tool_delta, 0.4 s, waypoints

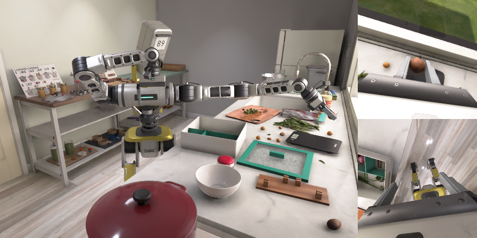R -117 290 1081, 0 100 0, -100 0 -10, 110. L 723 365 1094, 70 63 -34, -44 0 -90, 37. Base. Camera 504, 0 33 95, 100 0 0

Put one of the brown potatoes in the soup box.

R500500500 L419567408501479500497 B500500500
